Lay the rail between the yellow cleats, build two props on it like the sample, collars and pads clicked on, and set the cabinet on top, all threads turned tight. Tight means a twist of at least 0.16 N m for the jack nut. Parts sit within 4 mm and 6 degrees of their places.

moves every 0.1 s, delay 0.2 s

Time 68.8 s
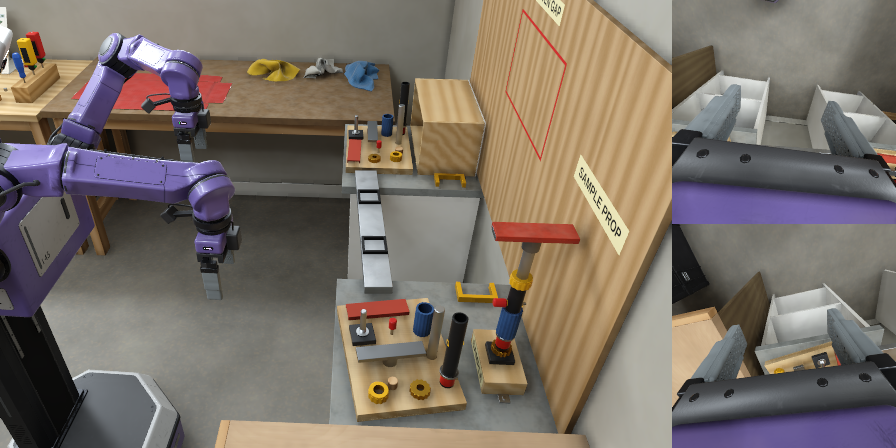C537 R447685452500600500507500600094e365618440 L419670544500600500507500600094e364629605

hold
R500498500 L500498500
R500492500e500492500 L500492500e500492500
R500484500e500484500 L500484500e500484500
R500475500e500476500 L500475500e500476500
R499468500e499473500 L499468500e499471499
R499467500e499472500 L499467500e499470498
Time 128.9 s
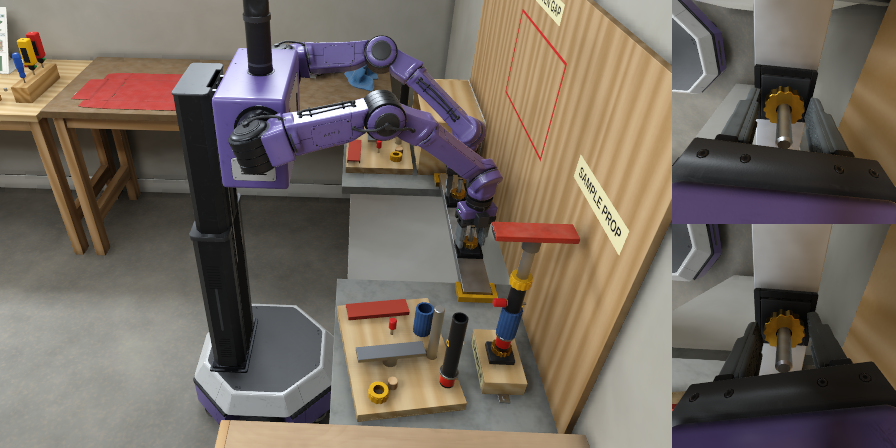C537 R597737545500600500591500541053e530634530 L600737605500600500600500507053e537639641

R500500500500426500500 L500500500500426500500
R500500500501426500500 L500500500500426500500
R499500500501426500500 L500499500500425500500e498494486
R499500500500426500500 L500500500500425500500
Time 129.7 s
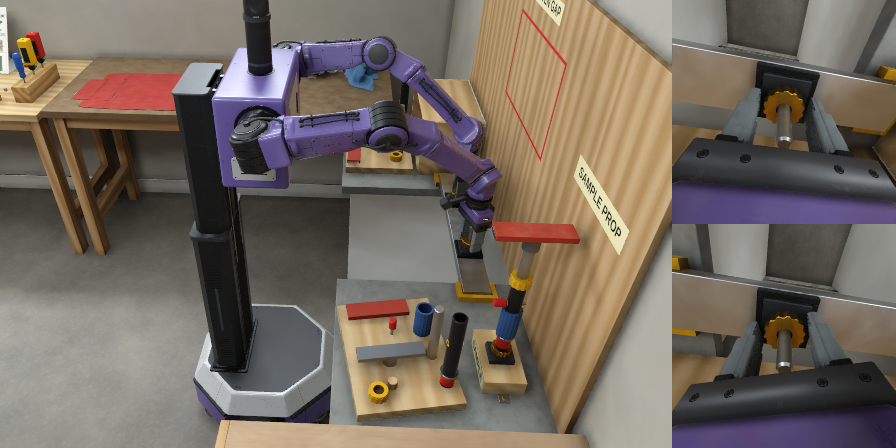C537 R597736545500600500452500588053e531636520 L600737605500600500485500599053e535635631

R500500500500425500500 L500500500500426500500
R500500500501425500500 L500500500500426500500
R500500500501426500500 L500500500500426500500
R500500500500426500500 L500499500500426500500
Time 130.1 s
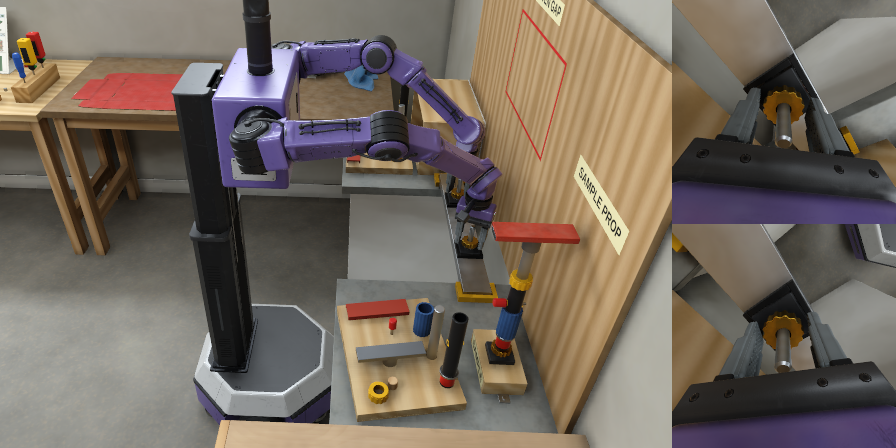C537 R597737545500600500403500524053e531639515 L600737605500600500417500556053e534634625

R500500500500426500500 L500499500500426500500
R500500500500430500500 L500500500500429500500
R500500500500449500500 L500500500500448500500
R500500500500471500500
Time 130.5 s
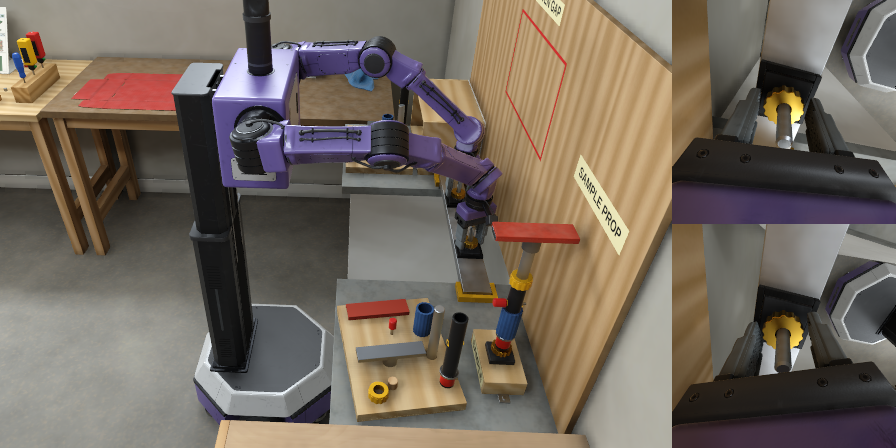C537 R597737545500600500411500454053e531642512 L600736605500600500401500488053e533634622

hold
R500499500500496499460 L500500500500497500460
R500500500500499499460 L500500501500499500460
R500500500500500500460 L500500500500500500490
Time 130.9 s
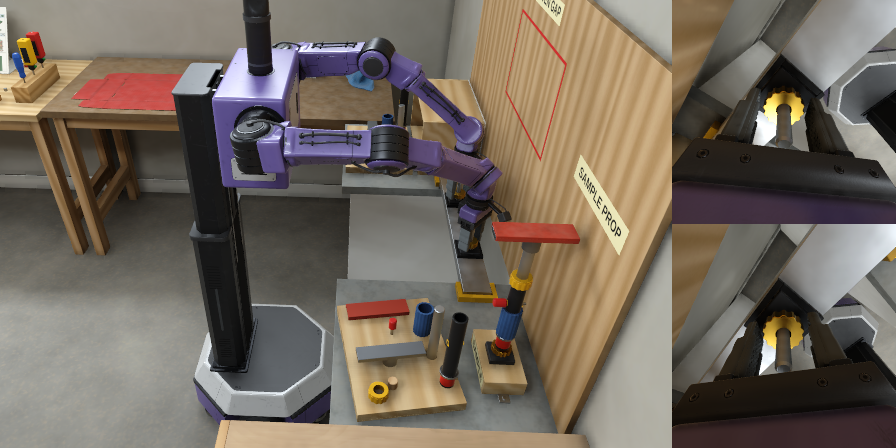C537 R597737545500600500432500426053e531643510 L600736605500600500411500454048e532635619

L500500500500500500490
L500500500500500500490
hold
R500500499500500500460
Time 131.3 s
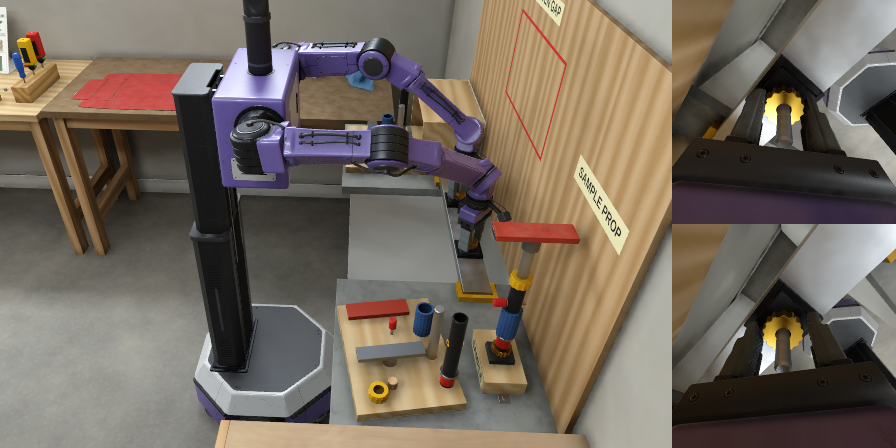C537 R597737545500600500433500426050e531643510 L600736605500600500411500454043e532635619

hold
R500500500500504500500 L500500501500504500500
R500500500500523500500 L500500501500523500500
R500500500500545500500e500495504 L500500501500545500500e503499511
R500500500500563500500 L500500501500563500500
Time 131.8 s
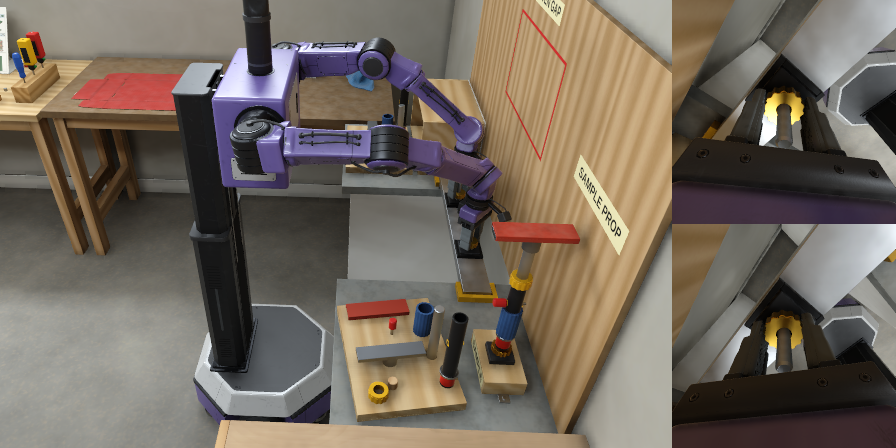C537 R597737545500600500431500428040e531643511 L600736605500600500410500456043e533635620

R500500500500571500500 L500500500500571500500
R500500500500573500500 L500500500500573500500
R500500500499574500500 L500500500500574500500
R500500500499574500500 L500500500500574500500
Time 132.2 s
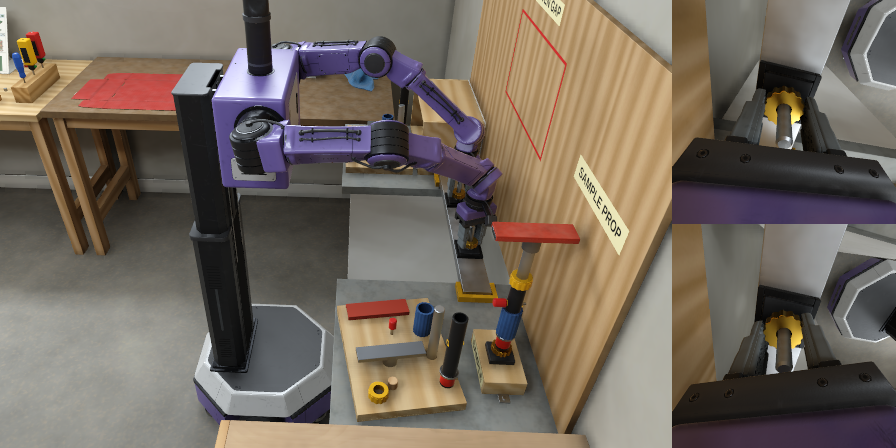C537 R597737545500600500403500475040e531641512 L600736605500600500401500510043e533634623

R500500500500574500500e499492511 L500500500500574500500
R500500499500574500500 L500500500500574500500
R500500499500574500500 L500500500500574500500
R500500499500575501500 L500500500500574500500e504505521
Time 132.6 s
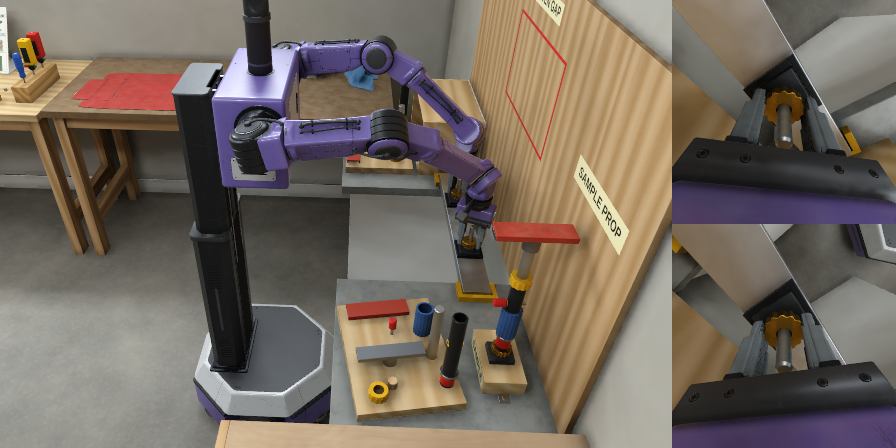C537 R597737545500600500416500554040e531638517 L600737605500600500440500580043e535634627

R500500500500575501500 L500500500500575500500
R500500500500575500500 L500500500500575500500
R500500500500574500500 L500500500500575501500
R500500500500574500500 L500500500500574501500
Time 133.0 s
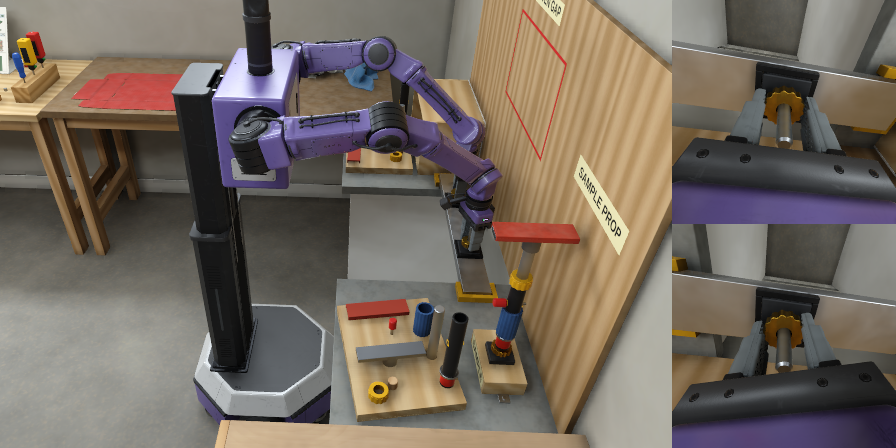C537 R597737545500600500493500600040e531636523 L600737605500600500528500596043e536636635

R500500499500574500500 L500500500500574500500
R500500499500574500500 L500500500500574500500
R500499499500574500500 L500500500500574500500
R500499499500574501500 L500500500500574500500
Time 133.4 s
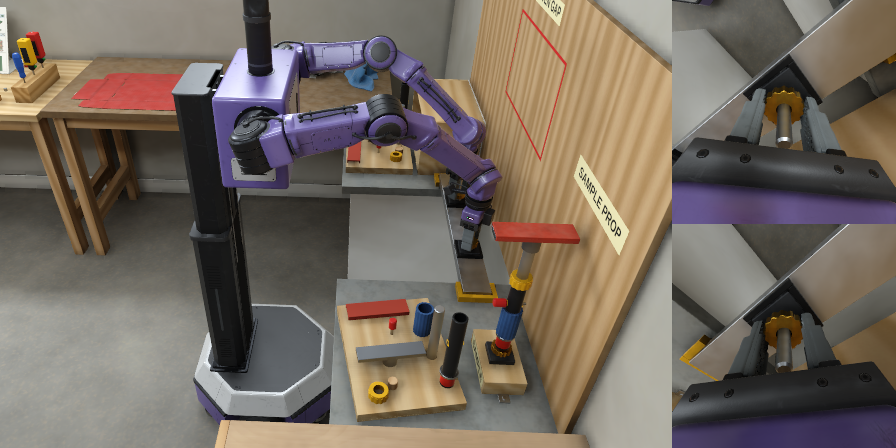C537 R597737545500600500568499573040e530634528 L600737605500600500589500545043e537638639

R500499500500575501500 L500500500500574501500
R500500500499575500500 L500500500500574501500
R500500500499571500500 L500500500500571500500
R500500500499551500500 L500500500500552500500
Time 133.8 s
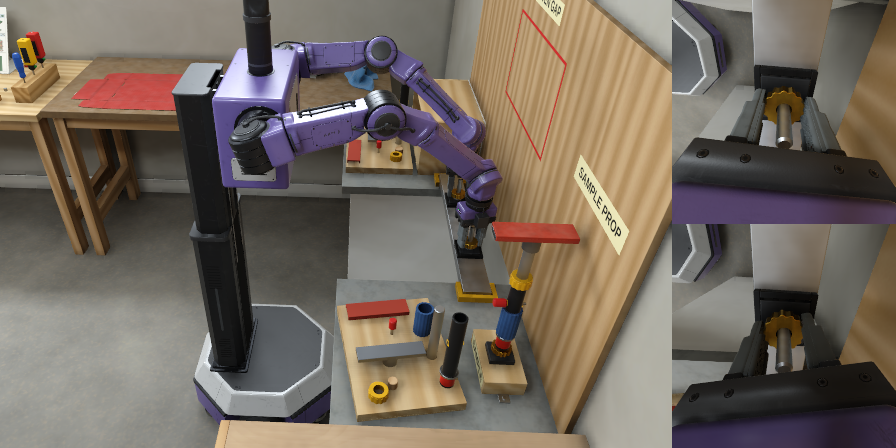C537 R597737545500600501600500510040e529634532 L600737605500600500597500475043e537640642

R500499500500529500500
hold
hold
L500500500500501500500
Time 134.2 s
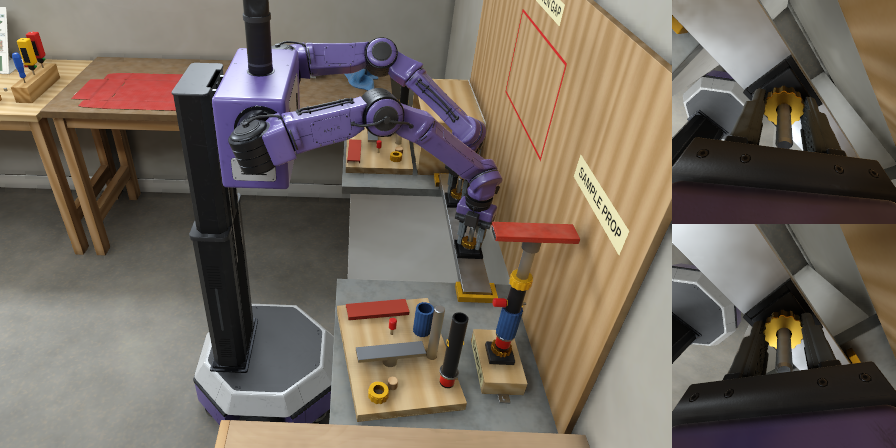C537 R597737545500600500586500449040e529635536 L600737605500600500563500422043e537643644

hold
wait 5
R500498499
hold
hold
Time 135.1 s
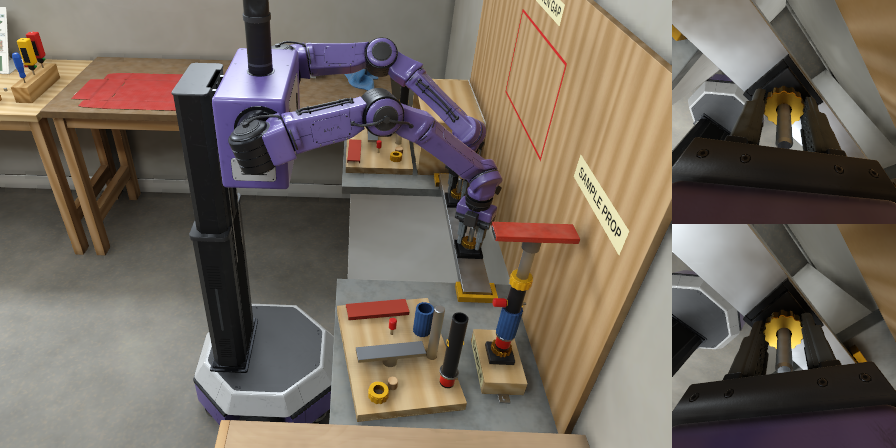C537 R597737545500600500584500446040e529634536 L600737605500600500561500421043e537643645

hold
hold
R500499500500500500513 L500500500500500500511
hold
hold
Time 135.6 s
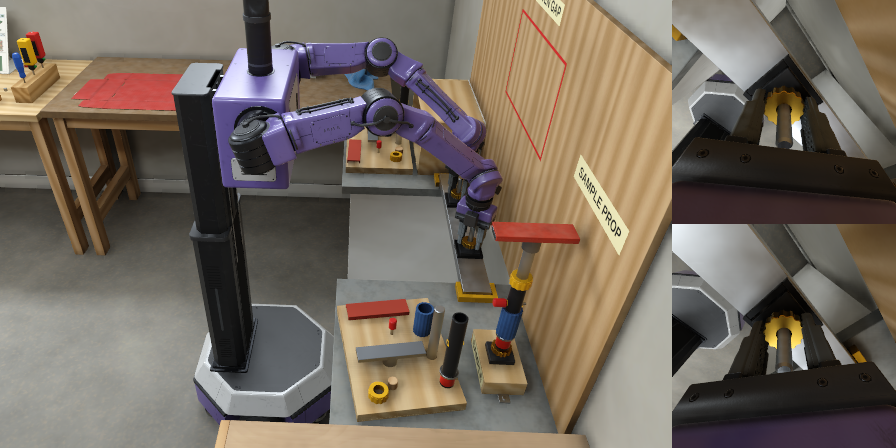C537 R597737545500600500584500446040e529634536 L600737605500600500561500421043e537643645

hold
R499500500500488500500e501499495 L499499500500488500500e501500502
R499500500500466500500 L499499500500466500500
R499500500500445500500 L499500500500445500500
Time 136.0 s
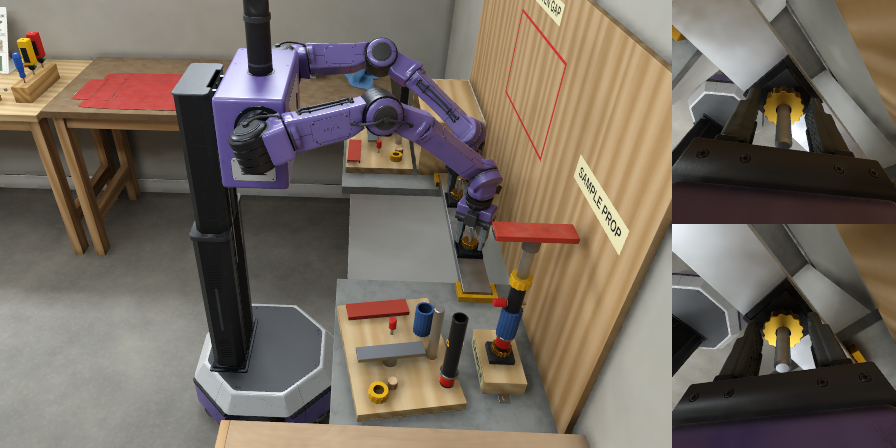C537 R597736545500600500585500447053e529634536 L600737605500600500561500421054e538643645

R500500500500432500500 L500500500500433500500
R500500500500428500500 L500500500500428500500
R500500500500426500500 L501499500500426500500
R500500500500426500500 L500499500500426500500
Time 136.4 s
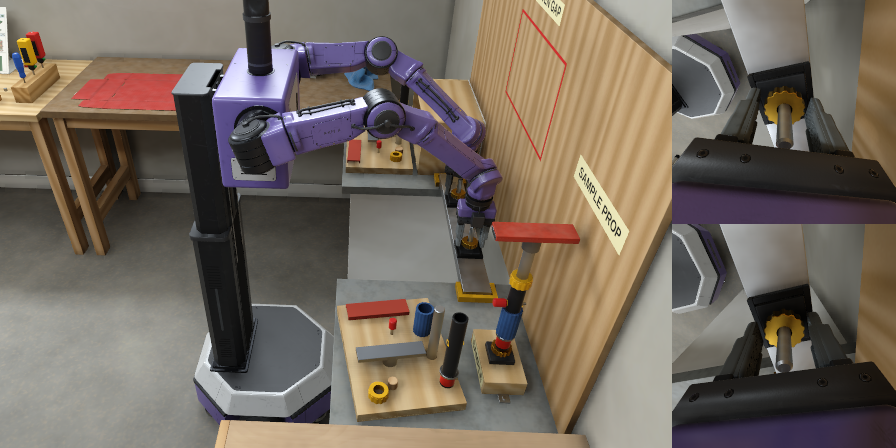C537 R597737545500600500600500501053e529634533 L600737605500600500594500466054e537641643

R500500500500426500500 L500499500500426500500e499493488
R500500500501426500500 L500499500500426500500
R500500500501426500500 L500500500500425500500
R500500500500426500500e502505479 L500500500500425500500
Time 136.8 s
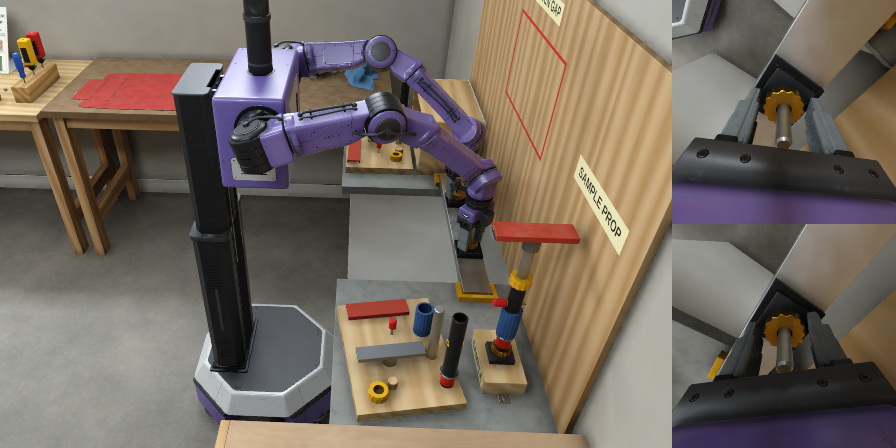C537 R597737545500600500567500574053e530634529 L600737605500600500589500546054e537638639

R500500500500426500500 L500500500500426500500
R499500500500426500500 L500500500500426500500
R500499500500426500500 L500499500500426500500
R500499500500426500500 L500499501500426500500
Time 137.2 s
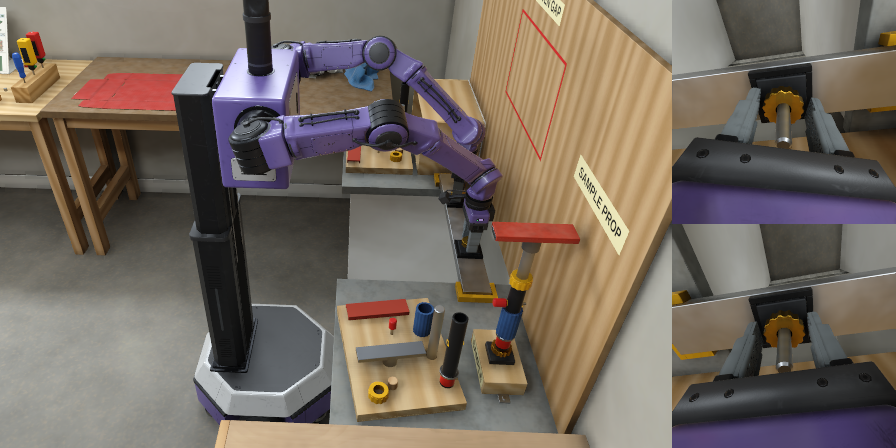C537 R597737545500600500481500598053e531636521 L600737605500600500516500599054e536636633

R500500500500425500500 L500499501500426500500
R500500500501426500500 L500500500500426500500
R500500500501426500500 L500500499500426500500
R500500500500426500500 L500500500500426500500
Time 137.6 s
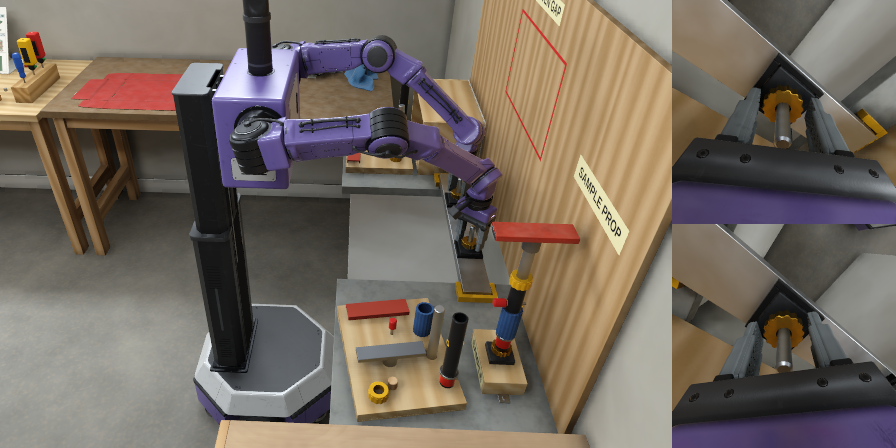C537 R597737545500600500421500561053e531638518 L600737605500600500447500585054e535635629

R500500500500426500500 L500500500500426500500
R500499500500426500500 L500499500500426500500
R500500500500426500500e500512487 L500499500500425500500
R500500500500438500500 L500499500500438500500
